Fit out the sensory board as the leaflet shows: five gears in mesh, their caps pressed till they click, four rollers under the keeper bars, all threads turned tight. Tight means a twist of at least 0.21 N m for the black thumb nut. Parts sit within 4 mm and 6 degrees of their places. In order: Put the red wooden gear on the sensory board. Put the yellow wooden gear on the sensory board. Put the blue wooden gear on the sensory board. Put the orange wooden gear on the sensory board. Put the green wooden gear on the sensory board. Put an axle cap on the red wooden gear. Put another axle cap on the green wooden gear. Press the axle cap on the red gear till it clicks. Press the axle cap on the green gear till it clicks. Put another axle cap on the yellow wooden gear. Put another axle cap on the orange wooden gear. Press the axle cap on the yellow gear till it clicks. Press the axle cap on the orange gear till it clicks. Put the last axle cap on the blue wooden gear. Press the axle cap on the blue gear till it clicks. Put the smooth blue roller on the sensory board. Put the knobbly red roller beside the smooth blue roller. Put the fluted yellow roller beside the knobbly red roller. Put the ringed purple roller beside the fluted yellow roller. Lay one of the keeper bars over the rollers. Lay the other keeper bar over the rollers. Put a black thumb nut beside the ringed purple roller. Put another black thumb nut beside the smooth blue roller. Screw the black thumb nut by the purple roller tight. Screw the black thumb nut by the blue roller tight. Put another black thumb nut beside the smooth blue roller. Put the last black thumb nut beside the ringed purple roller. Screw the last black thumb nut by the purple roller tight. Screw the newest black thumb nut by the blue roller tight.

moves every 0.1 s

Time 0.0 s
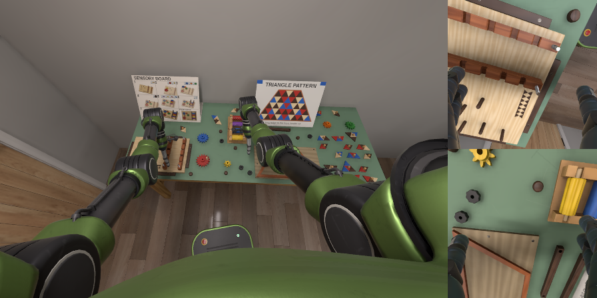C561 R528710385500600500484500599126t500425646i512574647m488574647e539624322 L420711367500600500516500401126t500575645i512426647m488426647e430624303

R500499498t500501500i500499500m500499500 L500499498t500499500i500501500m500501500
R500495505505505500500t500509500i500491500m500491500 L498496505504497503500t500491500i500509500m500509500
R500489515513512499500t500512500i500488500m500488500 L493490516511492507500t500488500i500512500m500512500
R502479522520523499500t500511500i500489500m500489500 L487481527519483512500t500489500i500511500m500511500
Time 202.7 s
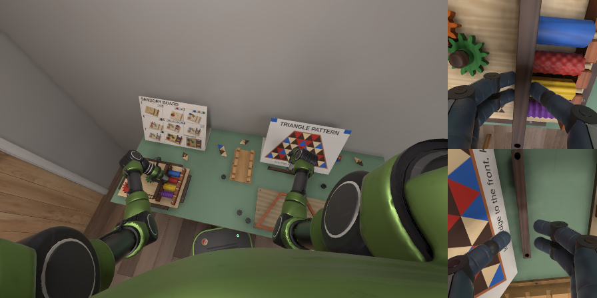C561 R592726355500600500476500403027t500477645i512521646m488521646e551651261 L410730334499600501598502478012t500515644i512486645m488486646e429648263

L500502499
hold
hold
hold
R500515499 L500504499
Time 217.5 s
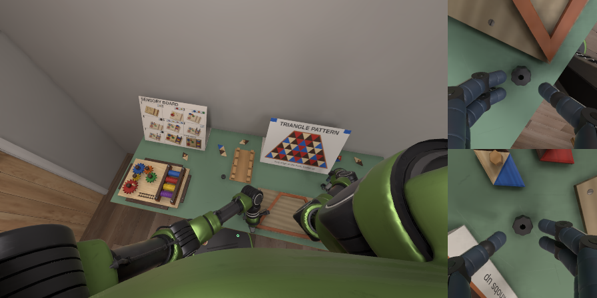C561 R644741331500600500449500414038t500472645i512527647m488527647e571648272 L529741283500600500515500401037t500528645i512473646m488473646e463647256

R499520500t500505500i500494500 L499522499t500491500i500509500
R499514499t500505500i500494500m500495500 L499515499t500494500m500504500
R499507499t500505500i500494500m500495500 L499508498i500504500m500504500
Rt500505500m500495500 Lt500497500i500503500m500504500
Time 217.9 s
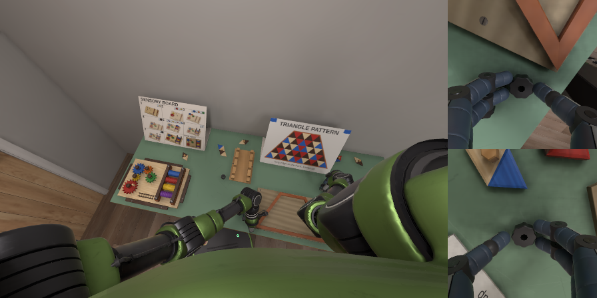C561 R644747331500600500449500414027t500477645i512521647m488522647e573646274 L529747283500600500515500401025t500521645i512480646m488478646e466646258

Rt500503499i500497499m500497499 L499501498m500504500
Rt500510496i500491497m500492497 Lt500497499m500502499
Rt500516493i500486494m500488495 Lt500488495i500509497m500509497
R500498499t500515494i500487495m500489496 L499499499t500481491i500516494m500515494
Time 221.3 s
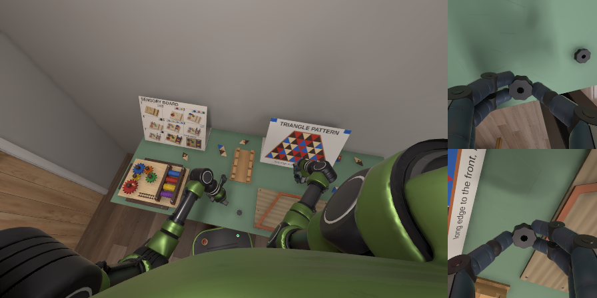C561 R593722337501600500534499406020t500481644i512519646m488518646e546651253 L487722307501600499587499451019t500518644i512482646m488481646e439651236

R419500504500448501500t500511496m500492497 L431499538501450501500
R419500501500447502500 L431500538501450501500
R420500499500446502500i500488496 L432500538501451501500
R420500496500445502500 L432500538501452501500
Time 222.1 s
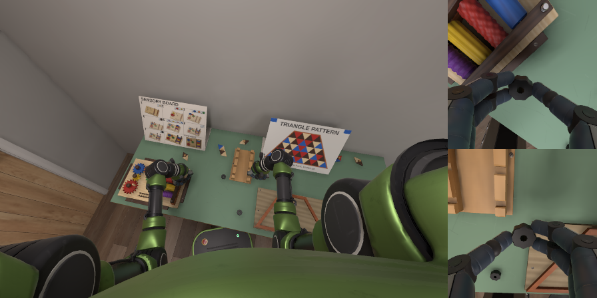C561 R539722335502600501600498504021t500481645i512519646m488517646e549651251 L441722332502600500584499554019t500518644i512482646m488481646e441651239

R422500481499446502500 L437500536500473501500
R423500478499447502500i500489496m500493498 L446500531501482502500
R423500476499449501500 L457499524
R424500473499451501500 L473499514
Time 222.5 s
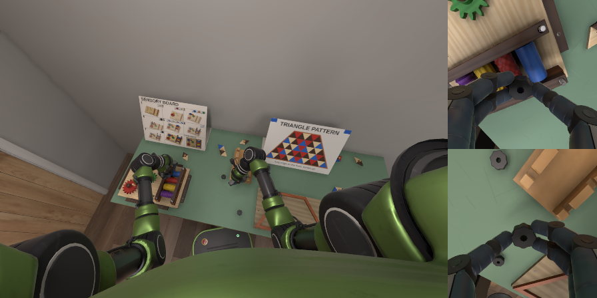C561 R513722328501600501579499561021t500480645i512519646m488518646e550651257 L422722343501600500568499573019t500518644i512482646m488481646e437651249

R424500471499453501500
R425500470499456501500 L496499501500500500500
R425500469499458501500 L500499499
R425500469499462501500
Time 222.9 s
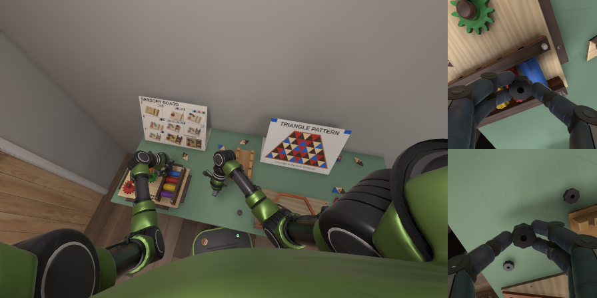C561 R488722319501600501537499593021t500480645i512519646m488518646e544651266 L419722345501600500568500574019t500518644i512482646m488481646e436650252

R425500469499465501500
R427500470499471501500
R430499472500477501500
R439499475500486501500
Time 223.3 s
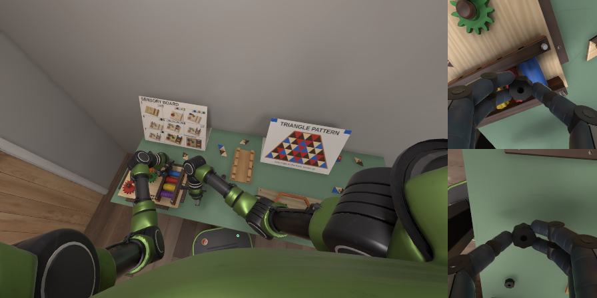C561 R463722309501600501502499600021t500480645i512519646m488518646e530648273 L419722345501600500568500574019t500518644i512482646m488481646e436650252

R451499479
R470499487
R486499493
R497499498
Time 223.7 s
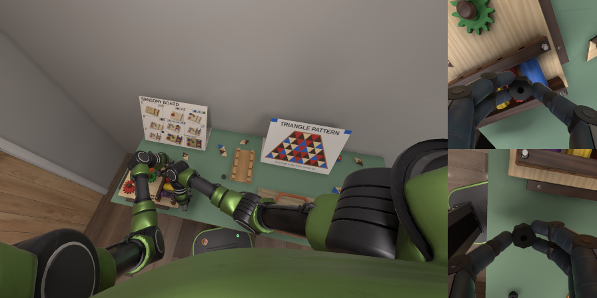C561 R451722304500600501496499600021t500480645i512519646m488518646e521644276 L419722345501600500568499573019t500518644i512482646m488481646e437650252

Rt500506498i500492497m500497499
hold
hold
Rt500508498m500496499
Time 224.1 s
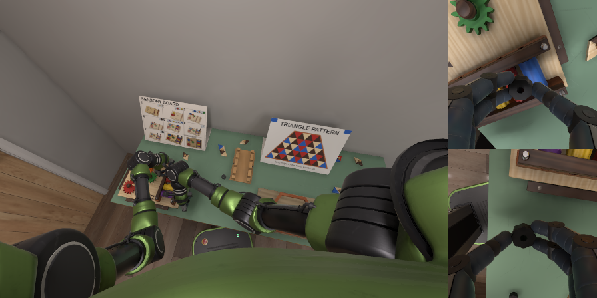C561 R450722304500600501496499600021t500480645i512519646m488518646e520644276 L419722345501600500568500573019t500518644i512482646m488481646e436650252

Ri500491497m500495498
R503500500 L502499500
Rt500508497
Rm500496499
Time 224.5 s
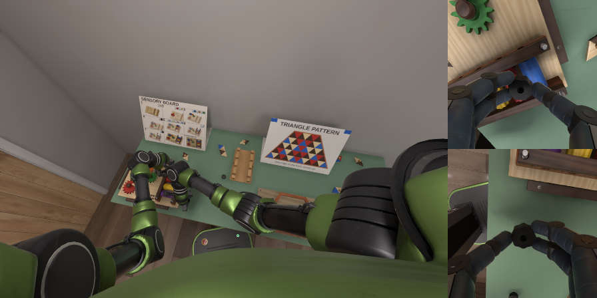C561 R451722304500600500496500600021t500480645i512519646m488518646e521645276 L419722345501600500568500573019t500518644i512482646m488481646e436650252

hold
hold
B499503497
Rt500509497m500494498 B497511488
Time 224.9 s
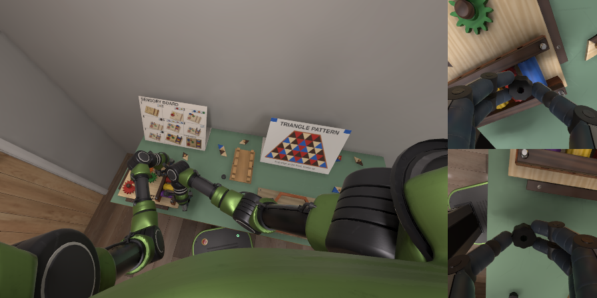C561 R450722304500600500496500600021t500480645i512519646m488518646e520645276 L419722345500600500568500573019t500518644i512482646m488481646e436650252

B495524475
L499499498 B493537462
R496500497500500499500 B491547452
B489554444
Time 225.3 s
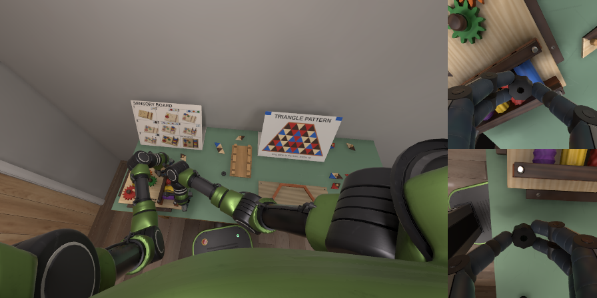C561 R450722303500600500496500600021t500480645i512519646m488518646e521645277 L418722345500600500568500574019t500518644i512482646m488481646e437650251

B489558440
B489559439
B490556442
B490550447
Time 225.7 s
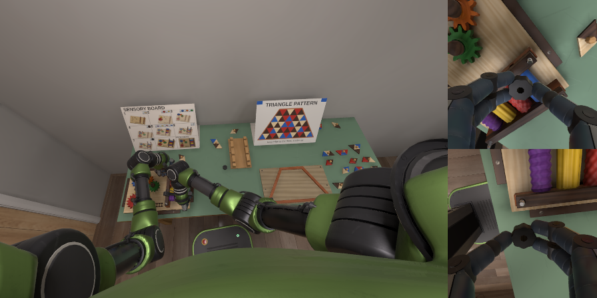C561 R451722304501600500496500600021t500480645i512519646m488518646e523644279 L420722346501600500568499573019t500518644i512482646m488481646e439650253

B492541456
B494530468
B497517482
hold
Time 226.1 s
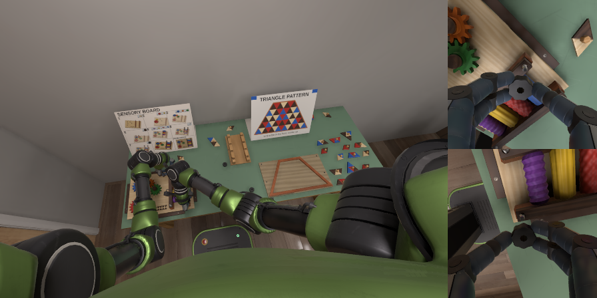C561 R452722304501600500496500600021t500480645i512519646m488518646e523645277 L421722346501600500568499573019t500518644i512482646m488481646e439650253

hold
hold
hold
hold
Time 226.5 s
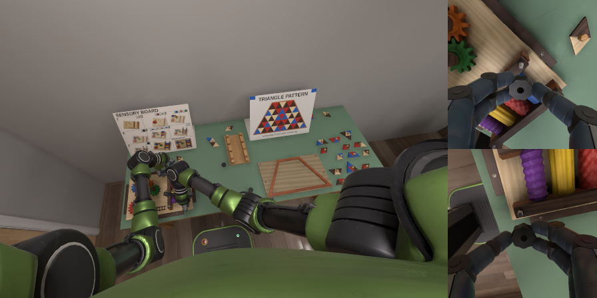C561 R450722303500600500496500600021t500480645i512519646m488518646e519644276 L419722345500600500568500573019t500518644i512482646m488481646e435650252

hold
hold
hold
Lt500490497i500512496
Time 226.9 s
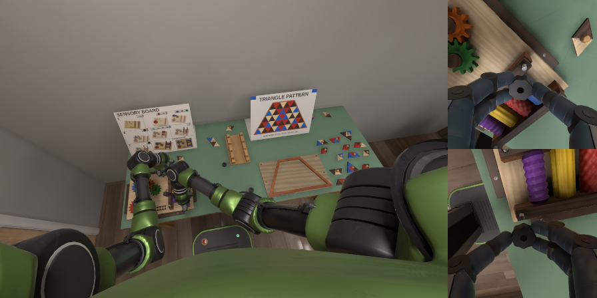C561 R451722304500600500496500600021t500480645i512519646m488518646e521644276 L420722345501600500568499574019t500518644i512482646m488481646e437650252

hold
hold
hold
R500505498 L501506499i500510496m500508497
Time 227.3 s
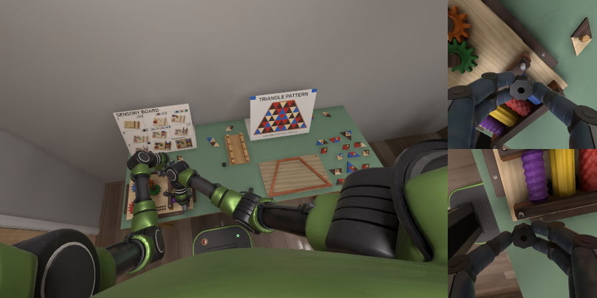C561 R451722304500600500496500600021t500480645i512519646m488518646e520644276 L419722345501600500568500573019t500519645i512483646m488482646e436650252

R500509497 L502512499500500501500
R501509497 L502512499t500490497m500507498
R501505498
L501501500i500509497
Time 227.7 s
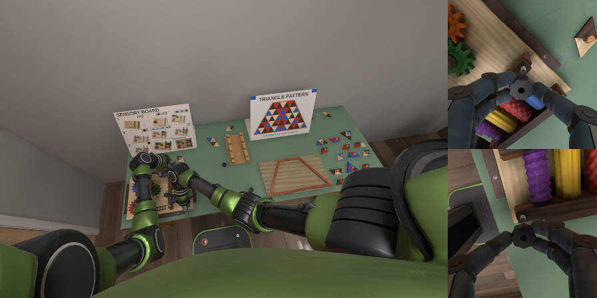C561 R451725303500600500496500600021t500480645i512519646m488518646e520644276 L420725345500600500568500573020t500519645i512483646m488482646e436650252

hold
hold
R496502499 L497502503
R492505499500500501500 L494505506t500491497
R491507499 L494507506
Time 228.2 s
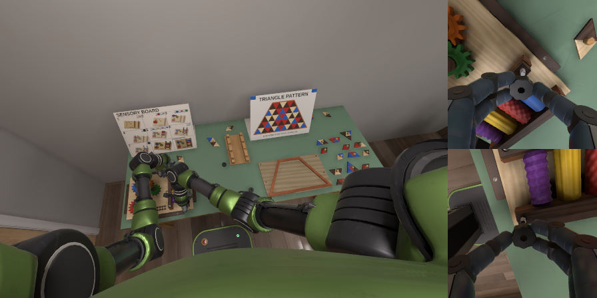C561 R449726303500600500496500600021t500480645i512519646m488518646e518644277 L419726346500600500568500573020t500519645i512483646m488482646e436650254

R495507499 L497507504m500506498
R499507499 L499506501i500508497
R501507499 L501505499
R501507499 L501506498
